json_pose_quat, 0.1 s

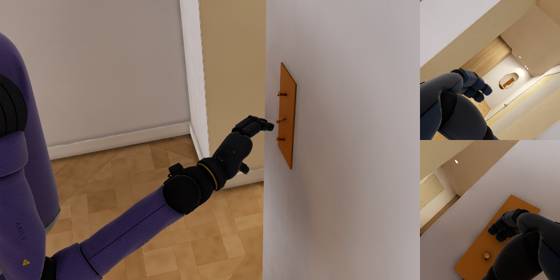R 433 -497 998, 79 -25 -56, 53 -17 83, 83, tips 17 -11 104, 26 92 106, 7 92 106. L 468 67 1288, 5 -100 8, -100 -5 -1, 83, tips 17 11 104, 26 -92 107, 7 -92 107. Camera -302 -891 1709, 64 43 -64, 53 -85 -5
{"right": {"position": [0.433, -0.497, 0.998], "rotation": [0.376, 0.713, 0.521, 0.279], "gripper": 0.083, "thumb": [0.017, -0.011, 0.104], "index": [0.026, 0.092, 0.106], "middle": [0.007, 0.092, 0.106]}, "left": {"position": [0.468, 0.067, 1.288], "rotation": [0.504, 0.487, -0.469, 0.537], "gripper": 0.083, "thumb": [0.017, 0.011, 0.104], "index": [0.026, -0.092, 0.107], "middle": [0.007, -0.092, 0.107]}}

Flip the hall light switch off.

{"right": {"position": [0.442, -0.507, 0.982], "rotation": [0.376, 0.713, 0.522, 0.279], "index": [0.026, 0.092, 0.107], "middle": [0.007, 0.092, 0.107]}}
